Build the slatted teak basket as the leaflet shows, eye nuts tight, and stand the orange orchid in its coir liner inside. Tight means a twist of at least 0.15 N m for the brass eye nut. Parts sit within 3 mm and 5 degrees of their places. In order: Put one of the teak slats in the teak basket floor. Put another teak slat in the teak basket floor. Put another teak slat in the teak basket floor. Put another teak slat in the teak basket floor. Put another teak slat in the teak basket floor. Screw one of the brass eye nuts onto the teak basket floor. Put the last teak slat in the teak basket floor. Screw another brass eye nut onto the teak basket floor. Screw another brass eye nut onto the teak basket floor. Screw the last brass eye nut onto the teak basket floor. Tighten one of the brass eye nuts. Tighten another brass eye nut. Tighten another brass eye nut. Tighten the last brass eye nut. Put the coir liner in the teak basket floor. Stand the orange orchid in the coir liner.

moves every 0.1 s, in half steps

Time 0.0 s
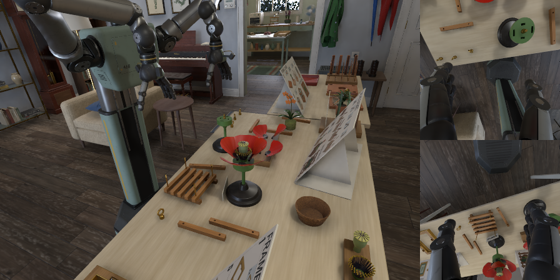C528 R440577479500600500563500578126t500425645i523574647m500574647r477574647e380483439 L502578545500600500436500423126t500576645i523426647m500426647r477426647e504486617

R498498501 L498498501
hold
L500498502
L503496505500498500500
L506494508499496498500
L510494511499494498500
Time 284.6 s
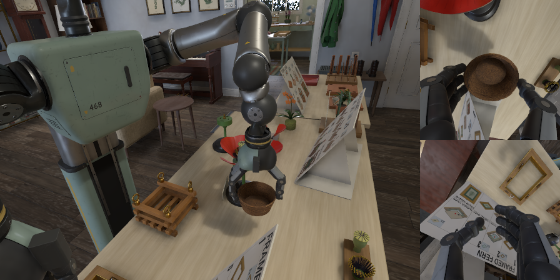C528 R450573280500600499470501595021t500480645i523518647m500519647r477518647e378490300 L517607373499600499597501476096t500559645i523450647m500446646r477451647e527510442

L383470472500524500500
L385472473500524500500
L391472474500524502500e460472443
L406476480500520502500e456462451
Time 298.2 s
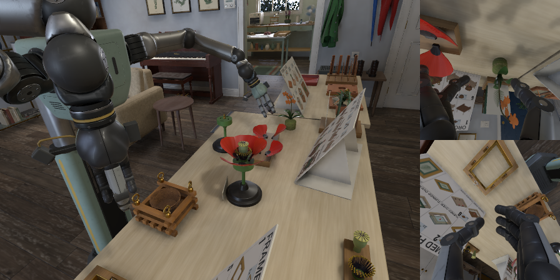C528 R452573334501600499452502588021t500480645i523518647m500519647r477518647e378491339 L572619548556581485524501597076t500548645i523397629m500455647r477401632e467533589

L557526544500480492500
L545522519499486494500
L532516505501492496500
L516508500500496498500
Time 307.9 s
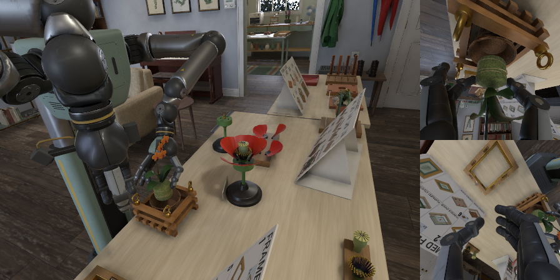C528 R452573333501600499452501588021t500480645i523518647m500519647r477518647e378491339 L451619403490578439599499483052t500538645i523422645m500468647r477420644e498532504

L499498506
hold
hold
hold
L500504502
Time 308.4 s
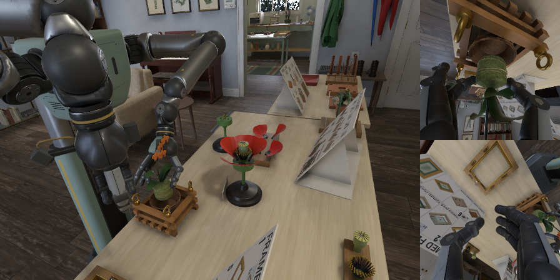C528 R452573333501600499452501588021t500480645i523518647m500519647r477518647e378491339 L451619403490578439599499483052t500538645i523422645m500468647r477420644e498532504

L499510504
L501520504
L501528504498500500500
L501532504e500524502
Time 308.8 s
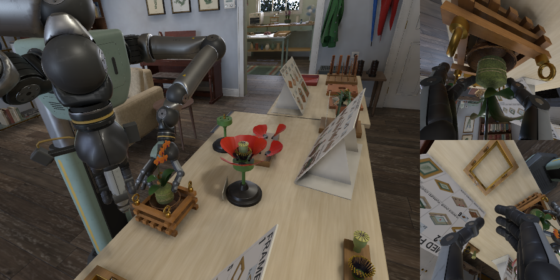C528 R452573333501600499452501588021t500480645i523518647m500519647r477518647e378491339 L451624403490578438599499483052t500538645i523422645m500468647r477420644e498536505

L499534504498500500500e498526500
L499530504e498524500
L499524504e498520500
L500514502e499510498
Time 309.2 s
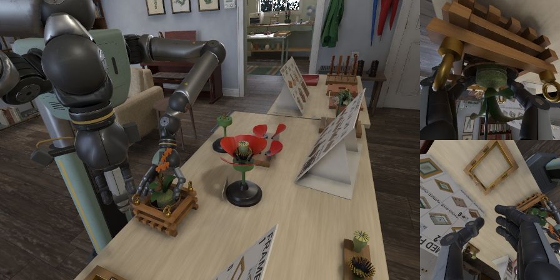C528 R452573333501600499452501588021t500480645i523518647m500519647r477518647e378491339 L451630404490578438599499483052t500538645i523422645m500468647r477420644e498540505

L500508502
hold
hold
hold
L497496503t500496500m500505499
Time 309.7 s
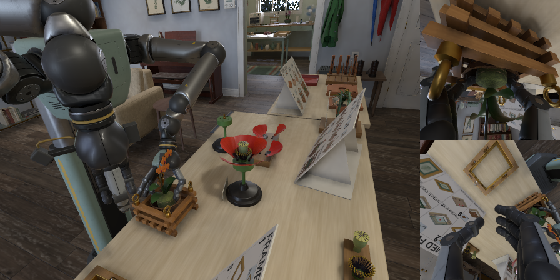C528 R452573333501600499452501588021t500480645i523518647m500519647r477518647e378491339 L451631404490578438599499483052t500538645i523422645m500468647r477420644e497541504

Lt500499500m500501500
Lt500501500m500499500
Lt500501500
Lt500501500m500499500
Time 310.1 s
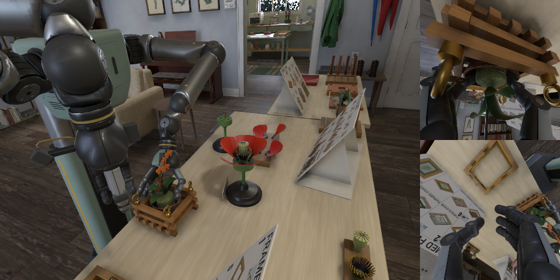C528 R452573333501600499452501588021t500480645i523518647m500519647r477518647e378491339 L451631404490578438599499483055t500539645i523422645m500466647r477420644e497541504

Lt500501500
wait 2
L498490501
L499480504t500503500m500499500
L504466511t500506500i500496498m500494500r500496498
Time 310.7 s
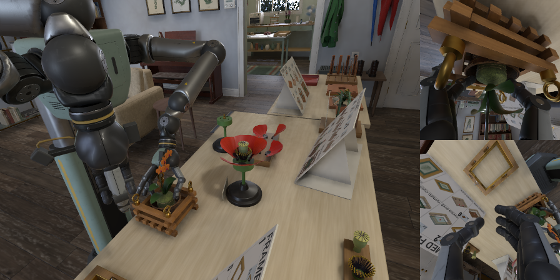C528 R452573333501600499452501588021t500480645i523518647m500519647r477518647e378491339 L451629404490578438599499483056t500540645i523422645m500466647r477420644e498540505

L509458521502502500500t500509500i500486492m500490500r500487492
L517450533t500507500m500490500r500483489
L522444544502502500500t500504500i500487492r500484489e506452551
L528442554t500501500i500487491r500489492e504448563
